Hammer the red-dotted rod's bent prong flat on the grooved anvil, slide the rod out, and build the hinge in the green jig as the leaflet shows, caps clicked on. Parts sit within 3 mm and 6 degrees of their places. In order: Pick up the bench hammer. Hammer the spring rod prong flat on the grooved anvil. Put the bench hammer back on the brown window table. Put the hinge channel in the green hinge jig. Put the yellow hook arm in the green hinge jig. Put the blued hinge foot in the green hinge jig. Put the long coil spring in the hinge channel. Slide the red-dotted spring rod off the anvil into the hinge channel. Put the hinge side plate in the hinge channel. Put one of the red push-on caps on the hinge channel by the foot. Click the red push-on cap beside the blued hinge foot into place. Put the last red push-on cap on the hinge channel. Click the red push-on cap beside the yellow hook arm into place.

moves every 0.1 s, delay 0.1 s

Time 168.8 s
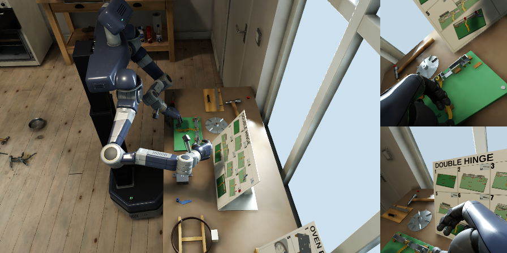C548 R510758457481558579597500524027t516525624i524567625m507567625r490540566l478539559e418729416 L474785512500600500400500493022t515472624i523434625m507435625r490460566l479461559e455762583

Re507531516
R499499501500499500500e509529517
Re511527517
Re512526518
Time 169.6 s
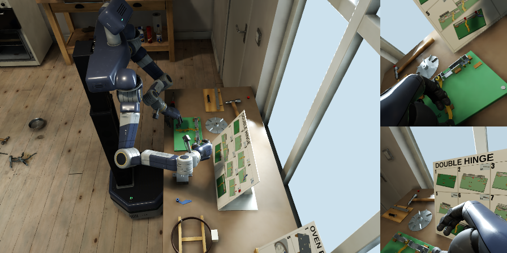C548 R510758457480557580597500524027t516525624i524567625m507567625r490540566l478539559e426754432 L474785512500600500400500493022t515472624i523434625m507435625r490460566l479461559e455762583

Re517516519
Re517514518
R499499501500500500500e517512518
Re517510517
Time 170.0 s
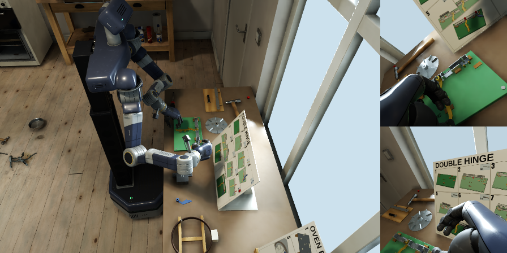C548 R510758457480557580597500524027t516525624i524567625m507567625r490540566l478539559e433761440 L474785512500600500400500493022t515472624i523434625m507435625r490460566l479461559e455762583

R498499501499501500500e514508516
R496501498498504500500e505507512
R494502495498508500500
R491502492497513501500
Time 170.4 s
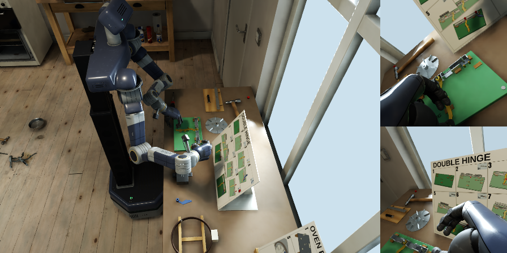C548 R510759456484558580598501519027t516525624i524567625m507567625r490540566l478539559e437765448 L474785512500600500400500493022t515472624i523434625m507435625r490460566l479461559e455762583

R490503490496516501500
R490504490495517501500
R490504490495517501500
R490504490495517501500
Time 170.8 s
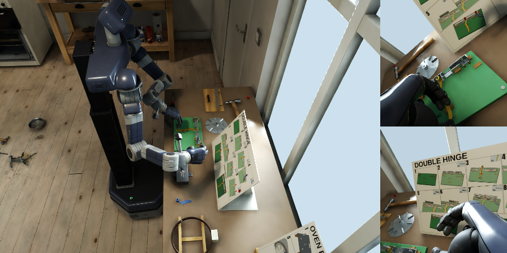C548 R506760451502563577600503495027t516525624i524567625m507567625r490540566l478539559e432769454 L474785512500600500400500493022t515472624i523434625m507435625r490460566l479461559e455762583

R489504490495517501500
R489504490495518501500
R489504491495518501500e499507528
R490504491495517501500e502506528
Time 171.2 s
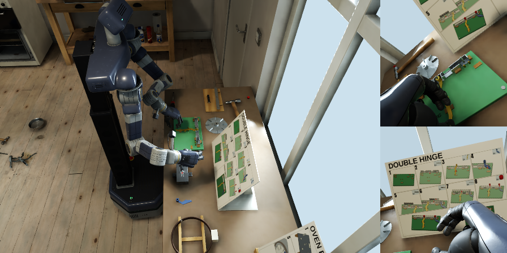C548 R503763446522569569595503468027t516525624i524567625m507567625r490540566l478539559e428773465 L474785512500600500400500493022t515472624i523434625m507435625r490460566l479461559e455762583

R490504491495517501500e502505527
R490504491496517502500e500504525 L499500501
R490504491496518503500
R490505490496518503500
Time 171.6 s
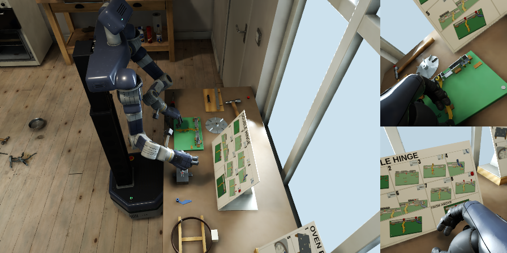C548 R500765441537574557583502444027t516525624i524567625m507567625r490540566l478539559e428775477 L474785512500600500400500493022t515472624i523434625m507435625r490460566l479461559e455762583

R490505491496517503500
R491504491497517504500
R491504491498518504500
R491504491497518504500
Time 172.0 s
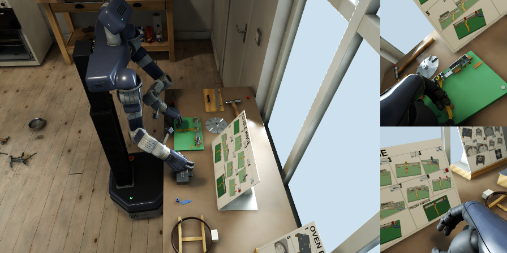C548 R496768435547579539561503421027t516525624i524567625m507567625r490540566l478539559e427775489 L474785512500600500400500493022t515472624i523434625m507435625r490460566l479461559e455762583

R491504491497517504500
R491504491498517504500
R492505491498518505500
R492505491497518505500
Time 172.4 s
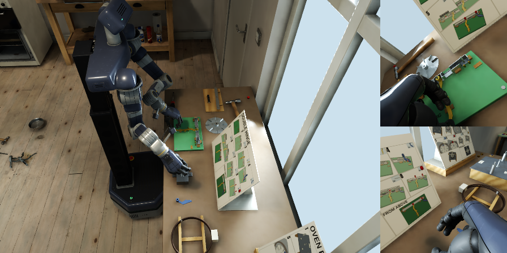C548 R493770430550583525541503409027t516525624i524567625m507567625r490540566l478539559e425775494 L474785512500600500400500493022t515472624i523434625m507435625r490460566l479461559e455762583

R491504491497517504500
R492504491498517504500
R492504491499518504500
R492504491500518505500
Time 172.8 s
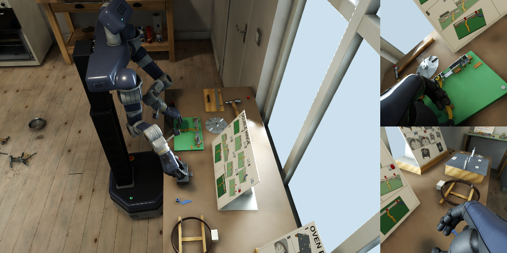C548 R490772425549587509515502401027t516525624i524567625m507567625r490540566l478539559e423774498 L474785512500600500400500493022t515472624i523434625m507435625r490460566l479461559e455762583

R492505490500518505500
R492505490500518505500
R492504490501518505500
R492504490502518505500
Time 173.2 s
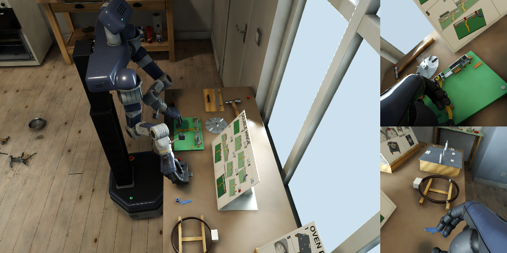C548 R486775420543590496487502401027t516525624i524567625m507567625r490540566l478539559e423775495 L474785512500600500400500493022t515472624i523434625m507435625r490460566l479461559e455762583

R492505490502517505500
R493505489501517504500
R493504489501518504500
R492504490502518505500
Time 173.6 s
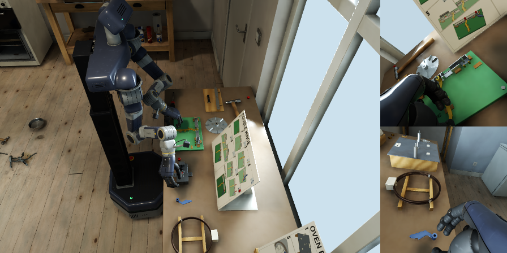C548 R483777415535593488461502408027t516525624i524567625m507567625r490540566l478539559e425776487 L474785512500600500400500493022t515472624i523434625m507435625r490460566l479461559e455762583

R493504490502517505500
R493505490502516505500
R493508491502515504500
R495514494501511503500
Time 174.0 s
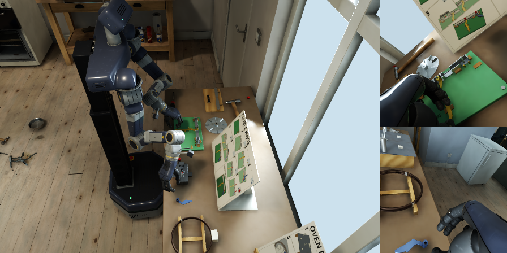C548 R480780410524596483438501421027t516525624i524567625m507567625r490540566l478539559e430775477 L474785512500600500400500493022t515472624i523434625m507435625r490460566l479461559e455762583

R497518498500506501500
R498512500500502500500
hold
hold
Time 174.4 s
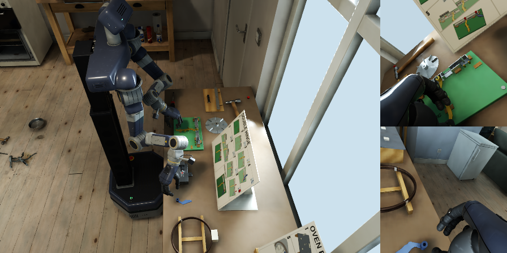C548 R479786408521596481432500427027t516525624i524567625m507567625r490540566l478539559e430775476 L474785512500600500400500493022t515472624i523434625m507435625r490460566l479461559e455762583

hold
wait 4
R503506497
R507513493e500499493
R508517492
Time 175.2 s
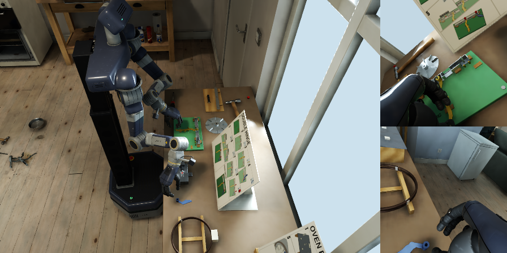C548 R480788407521596482432500427027t516525624i524567625m507567625r490540566l478539559e430775476 L474785512500600500400500493022t515472624i523434625m507435625r490460566l479461559e455762583

R506519493
R504519496500500500500
R501518499
R499516500
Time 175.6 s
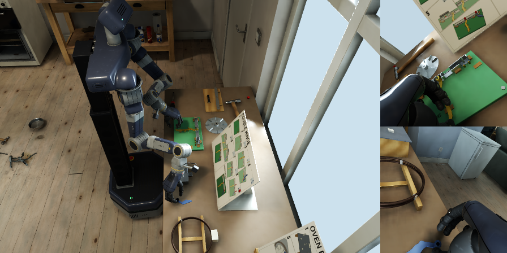C548 R483797404520596482432500427027t516525624i524567625m507567625r490540566l478539559e430775475 L474785512500600500400500493022t515472624i523434625m507435625r490460566l479461559e455762583

R498513501
R499507501
hold
hold
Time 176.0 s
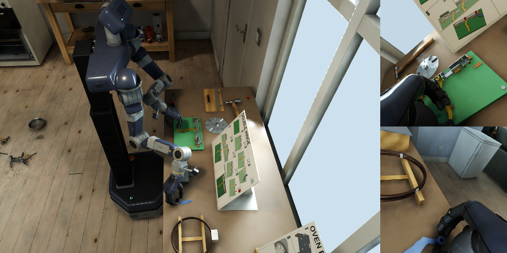C548 R483802404520596482432500427027t516525624i524567625m507567625r490540566l478539559e429775477 L474785512500600500400500493022t515472624i523434625m507435625r490460566l479461559e455762583

hold
Rt499503501i500495500m500496501
hold
Rt500504500i500494500m500495500
Rt500506500i500494500m500494500
Ri500494500m500494500
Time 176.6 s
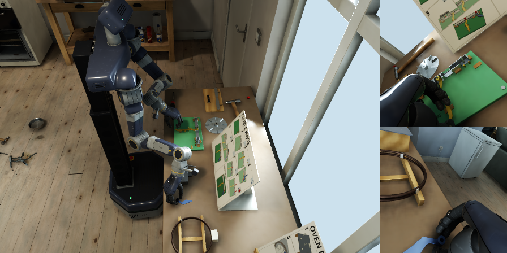C548 R483801404520596482432500427020t515528625i524563626m507563626r490540566l478539559e429775477 L474785512500600500400500493022t515472624i523434625m507435625r490460566l479461559e455762583

Rt500504500i500494500m500495500
Rt500505500i500494500m500494500
Rt500503500i500494500m500499500
Rt500504499i499498499m500498499
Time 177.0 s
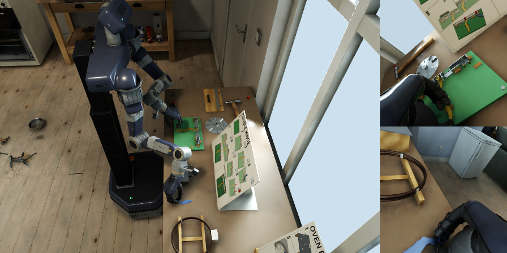C548 R483801404520596482432500427009t515533625i524555626m507558626r490540566l478539559e429775477 L474785512500600500400500493022t515472624i523434625m507435625r490460566l479461559e455762583

Rt501510497i499497498m499495497r500500498l501500499
Rt501516494i498495497m499491496r500500497l501500497
Rt501512496i499496498m499493497
Rt500512496i499496498m500492496r500500497l501500497
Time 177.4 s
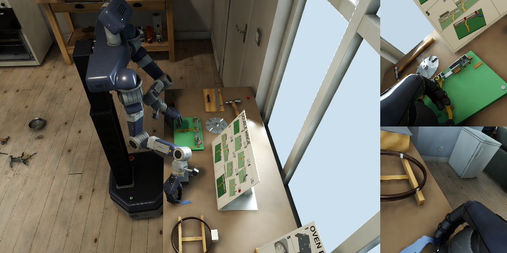C548 R483801404520596482432500427005t516535624i524553625m506557626r490540565l479539558e429775477 L474785512500600500400500493022t515472624i523434625m507435625r490460566l479461559e455762583

Rt500510497i499496499m500491496r500500497l501501498
Rl501501498
Rr500500497l500500498
hold
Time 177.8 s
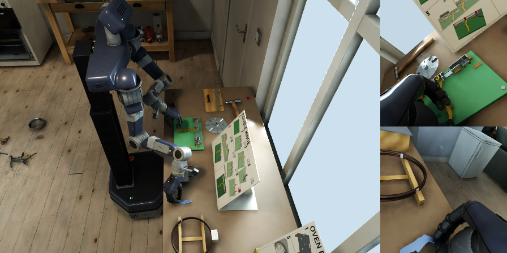C548 R483801404520596482432500427005t516535624i523552625m507557626r490540561l480540555e429775477 L474785512500600500400500493022t515472624i523434625m507435625r490460566l479461559e455762583

R499495501t499511496r500500497l500500498
R499486501
R499475500
R499465500i500498499r499501499l500501499
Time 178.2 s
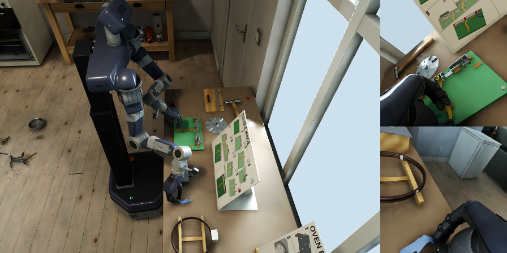C548 R483799404520596482432500427005t515535624i523552625m507557626r491540558l479540553e430775476 L474785512500600500400500493022t515472624i523434625m507435625r490460566l479461559e455762583

R499462503500498500500
R500463506500493500500
R501473510500488500500t500513496i499497499m499490496r500501499l500501499
R503487513500484500500m499490495
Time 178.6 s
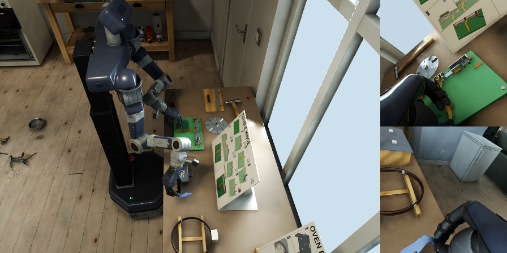C548 R484783405521596482436500423004t515535624i524552625m507557626r490541557l479541552e433774471 L474785512500600500400500493022t515472624i523434625m507435625r490460566l479461559e455762583

R503497514500482500500t500514496m499489495r500501499
R503499514500482500500r500502499
R503499515500482500500t500514495i499496498
R503499515499482500500
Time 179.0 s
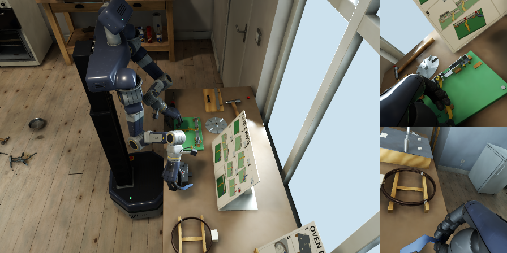C548 R485780411525596489458500409004t515536624i524552625m506557626r490542556l478542551e429775477 L474785512500600500400500493022t515472624i523434625m507435625r490460566l479461559e455762583

R503500514499482499500
R503499514500482499500t499515495m499488494
R503499514500482500500
R504499514500481500500
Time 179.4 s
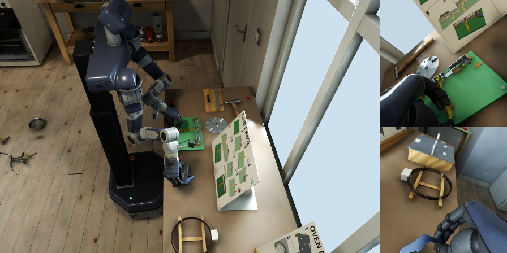C548 R487780418527596496484500401004t515536624i524552624m506557626r490543556l478542551e425776486 L474785512500600500400500493022t515472624i523434625m507435625r490460566l479461559e455762583

R504499514500481499500
R503499515500482499500
R503499515500482500500
R504499514500482500500
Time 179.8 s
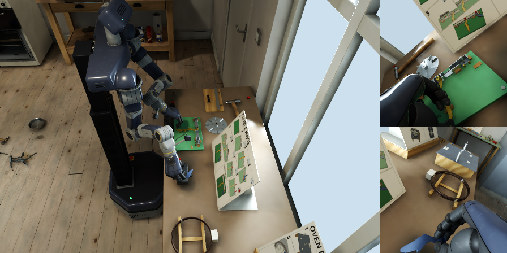C548 R489780424527596504513500401003t515536624i524551624m505557626r490543556l478542551e423775493 L474785512500600500400500493022t515472624i523434625m507435625r490460566l479461559e455762583

R504499514500482500500
R504499514500482500500
R504499515500482499500
R503499515500482499500
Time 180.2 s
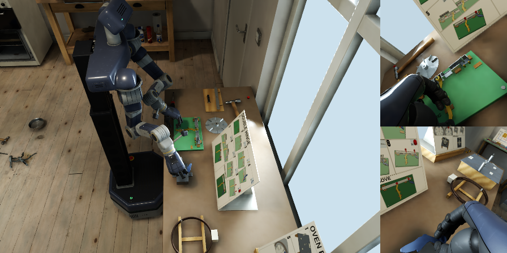C548 R491780430525596511540500408003t515536624i524551624m505557626r490543556l478542551e423775495 L474785512500600500400500493022t515472624i523434625m507435625r490460566l479461559e455762583

R503499514500482500500
R504499514500481500500
R504500515500481500500
R504500515500482500500t498515494i499497499m500487493
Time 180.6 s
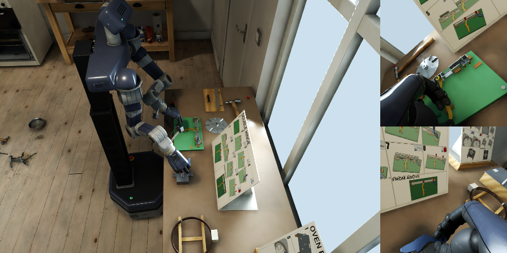C548 R493780437521596517564500423003t515536624i524551624m505557626r490543556l478542551e423775496 L474785512500600500400500493022t515472624i523434625m507435625r490460566l479461559e455762583

R504499515500482500500
R504499515500482500500
R504499514501482500500
R504499515501482500500
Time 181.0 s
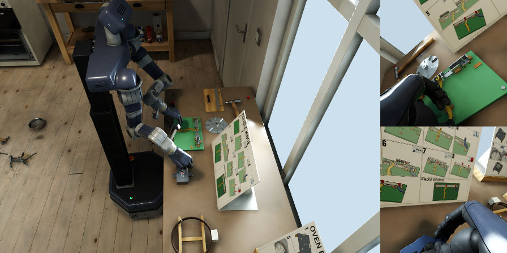C548 R495780443515596522583500444004t515536624i523551624m506557626r490543556l478542551e424775493 L474785512500600500400500493022t515472624i523434625m507435625r490460566l479461559e455762583

R503499511500486500500
R501499506500493500500
hold
R499499501i500498499
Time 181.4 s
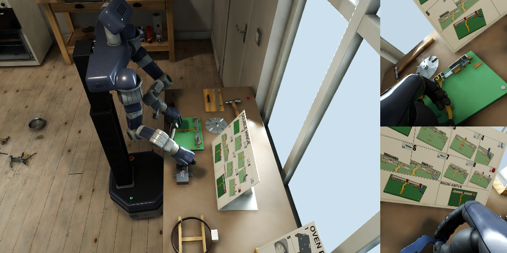C548 R497780448510596525592500461004t515536624i523551624m506557626r490543556l478542551e425775490 L474785512500600500400500493022t515472624i523434625m507435625r490460566l479461559e455762583

hold
R500499504500496500500
R502499510500489500500
R504499514500483500500
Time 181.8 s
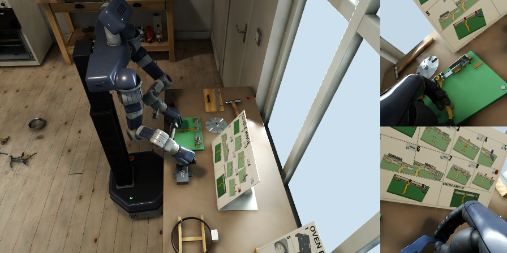C548 R497780449509596526594500466003t515536624i524551624m506557626r490543556l478542551e425775489 L474785512500600500400500493022t515472624i523434625m507435625r490460566l479461559e455762583

R505500515500481500500
R505499515500482500500
R504499515500482500500
R504499515500482499500e502500484
